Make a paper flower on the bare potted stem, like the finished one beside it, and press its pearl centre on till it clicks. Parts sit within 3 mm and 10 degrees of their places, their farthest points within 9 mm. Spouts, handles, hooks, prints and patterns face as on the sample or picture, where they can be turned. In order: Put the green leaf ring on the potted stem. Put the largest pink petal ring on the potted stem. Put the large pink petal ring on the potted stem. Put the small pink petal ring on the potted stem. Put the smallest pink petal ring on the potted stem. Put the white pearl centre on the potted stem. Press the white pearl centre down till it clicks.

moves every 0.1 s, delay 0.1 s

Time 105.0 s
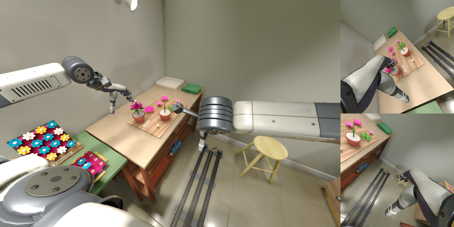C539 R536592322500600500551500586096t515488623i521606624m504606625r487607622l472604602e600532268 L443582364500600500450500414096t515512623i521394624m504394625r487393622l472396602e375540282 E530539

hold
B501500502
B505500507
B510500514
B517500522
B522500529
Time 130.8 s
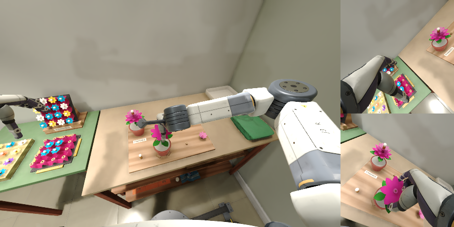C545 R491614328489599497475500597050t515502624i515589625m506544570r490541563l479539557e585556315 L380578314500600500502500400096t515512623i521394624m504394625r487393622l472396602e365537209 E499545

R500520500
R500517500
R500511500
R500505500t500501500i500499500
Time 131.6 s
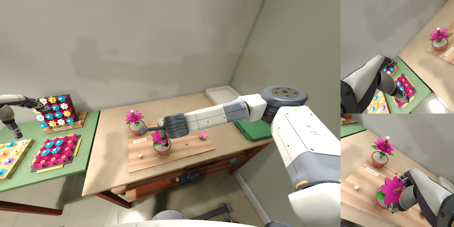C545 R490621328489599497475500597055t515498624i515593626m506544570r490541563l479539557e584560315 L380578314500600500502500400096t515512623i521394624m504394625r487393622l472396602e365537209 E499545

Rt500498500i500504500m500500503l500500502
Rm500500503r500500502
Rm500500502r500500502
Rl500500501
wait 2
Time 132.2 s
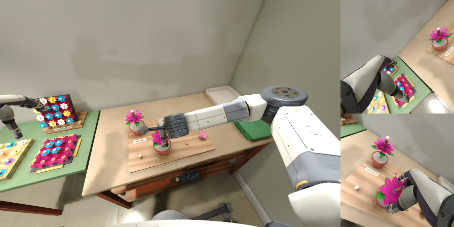C545 R490621328489599497475500597059t515496624i515597625m506543574r490541566l478539559e584560315 L380578314500600500502500400096t515512623i521394624m504394625r487393622l472396602e365537209 E499545

R500493500t500496500i500504500
R501486501
R505482506
R512485514t500504500i500494500
R523491527500498499500i500495500
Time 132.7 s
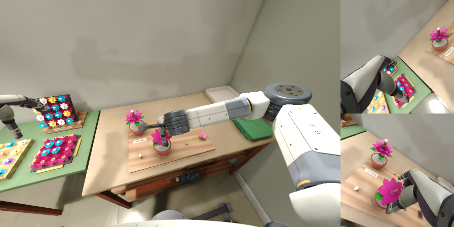C545 R492616329489599497475500597065t515492624i515601625m506543574r490541566l478539559e587556314 L380578314500600500502500400096t515512623i521394624m504394625r487393622l472396602e365537209 E499545

R533499537501495499500i500495500
R539504544501494499500t500503500i500497500
R541507546501493499500i500499500
R540510546501493498500t500502500i500497500m500500499r500500499l501500499
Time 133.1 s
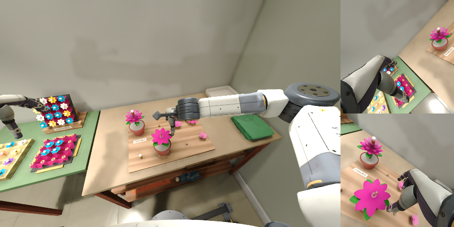C545 R504616344490599497469500595056t515498625i515594625m506543574r490541566l478539559e600555308 L380578314500600500502500400096t515512623i521394624m504394625r487393622l472396602e365537209 E499545

R540512544501493498500t500503500i500499500m500500501r500499500l501500500
R539515544501493498500t500502500i500497500m500500499r500500499
R539516544501493498500i499500500m500500501r500500501l500500501e511500493
R539519544501493498500
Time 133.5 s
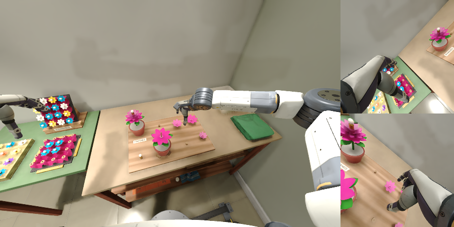C545 R520621362493600497460500592052t515501625i515592625m506543574r490540565l479539559e607556304 L380578314500600500502500400096t515512623i521394624m504394625r487393622l472396602e365537209 E499545

R538522542501493499500i500501500
R535528539501495499500
R530532534
R519534523
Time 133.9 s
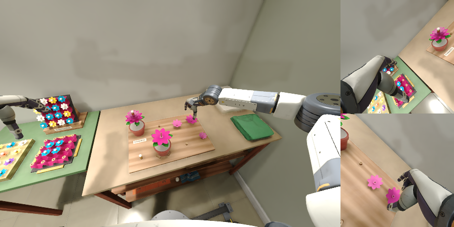C545 R533629377495600497453500588052t515501625i515593625m506543574r490540566l479539560e607559303 L380579314500600500502500400096t515512623i521394624m504394625r487393622l472396602e365537209 E499545

R510534512
R503526503
R501517500
R500507500500499500500
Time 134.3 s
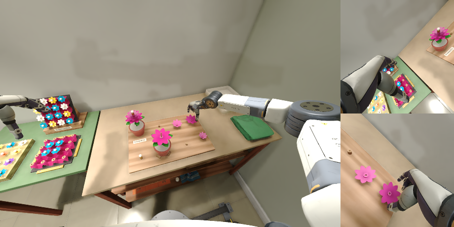C545 R539643383495600497453500588052t515501625i515593625m506543574r490540566l479539560e604567304 L380579314500600500502500400096t515512623i521394624m504394625r487393622l472396602e365537209 E499545

R500503500
hold
hold
hold
R500504500500501500500
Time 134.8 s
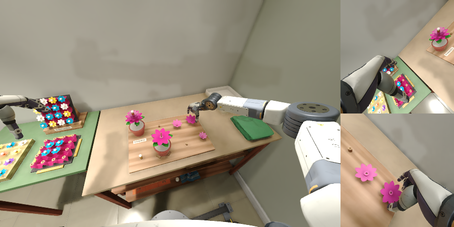C545 R539644383495600497452500588052t515501625i515593625m506543574r490540566l479539560e604567305 L380579314500600500502500400096t515512623i521394624m504394625r487393622l472396602e365537209 E499545

R500509500
R500516500
R500517500
R500515500
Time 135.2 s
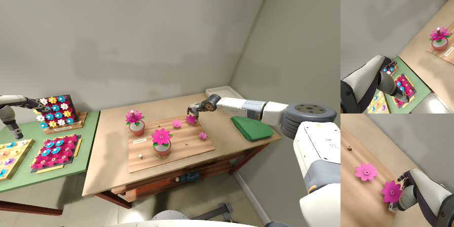C545 R539647383495600497453500588052t515501625i515593625m506543574r490540566l479539560e603569305 L380579314500600500502500400096t515512623i521394624m504394625r487393622l472396602e365537209 E499545

R500509500
R500504500
hold
hold
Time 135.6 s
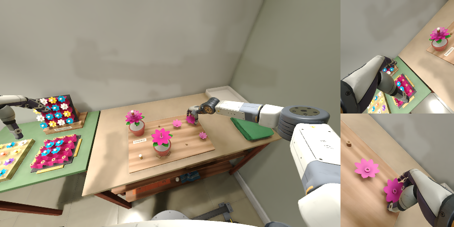C545 R539651383495600497453500588052t515501625i515593625m506543574r490540566l479539560e602571305 L380579314500600500502500400096t515512623i521394624m504394625r487393622l472396602e365537209 E499545

Rt500503500i500495500
hold
Rt500503500
R500500500t500503500i500496500
Rt500503500
Rt500503500
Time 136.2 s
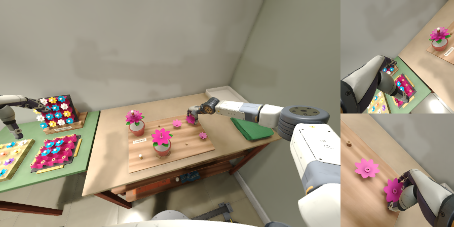C545 R539651383495600497453500588045t515505625i515586625m506543574r490540566l479539560e602571305 L380579314500600500502500400096t515512623i521394624m504394625r487393622l472396602e365537209 E499545

Rt500503500
Rt500500499i500498500
Rt500501500i500497500m500500498r500500498l500500499
Rt500501500i500496500m500500497r500500497l500500498
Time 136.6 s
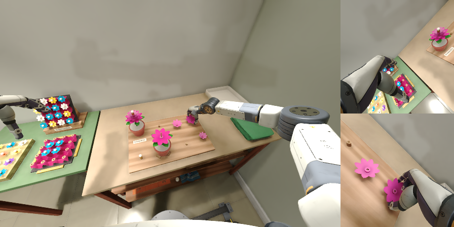C545 R539651383495600497453500588043t515506624i515585625m506543574r490540566l479539560e602571305 L380579314500600500502500400096t515512623i521394624m504394625r487393622l472396602e365537209 E499545

Rt500503500i500496500
Rm500500498r500500498l501500498
hold
Rm500500499
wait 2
R500497500t500501500i500498500
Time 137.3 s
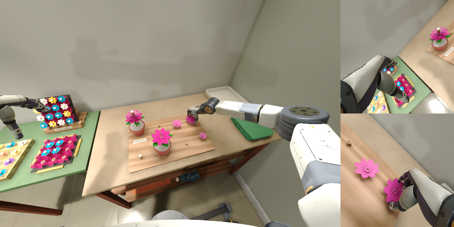C545 R539652383495600497453500588042t515507624i515584625m506544571r490540563l479539557e602571305 L380579314500600500502500400096t515512623i521394624m504394625r487393622l472396602e365537209 E499545

R500491500
R499481499
R496472496m500500501
R489462488500499500500
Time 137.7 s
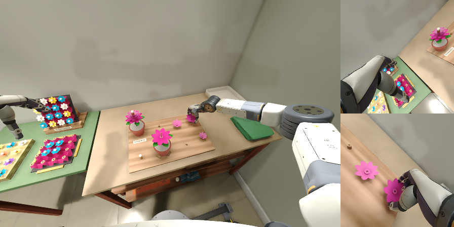C545 R538645382495600497453500588042t515506624i515584625m506543571r490540563l479539557e604568304 L380579314500600500502500400096t515512623i521394624m504394625r487393622l472396602e365537209 E499545

R482457480500498500500r500500501l500500501
R475457473500497500500
R472461468500496500500e504477499
R469465465500496500500
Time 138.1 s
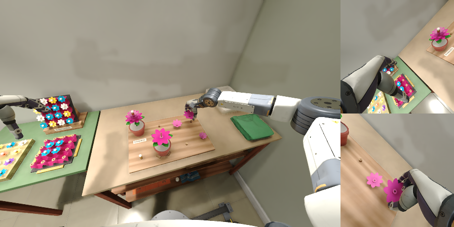C545 R530629373495600498450500586042t515506624i515583625m506543571r490540564l479539558e607559303 L380579314500600500502500400096t515512623i521394624m504394625r487393622l472396602e365537209 E499545

R468468464500496500500
R467472463499496500500
R465473462499496500500
R464476461499496500500
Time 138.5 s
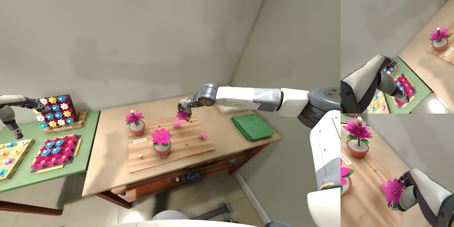C545 R519618360496600497446500584042t515506624i515583625m506543571r490540564l479539558e607554303 L380579314500600500502500400096t515512623i521394624m504394625r487393622l472396602e365537209 E499545

R464477460500496500500
R464480460500496500500
R463481459500496500500
R465486461
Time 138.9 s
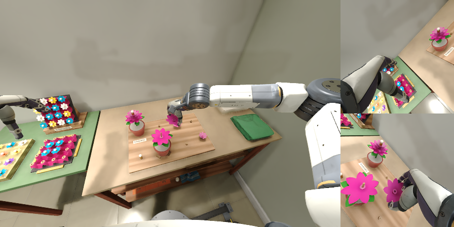C545 R502609342496600497441500581042t515506624i515583625m506543571r490540564l479539558e600549307 L380579314500600500502500400096t515512623i521394624m504394625r487393622l472396602e365537209 E499545

R467489463
R473496470
R479502477499499500500
R488507488e489499505
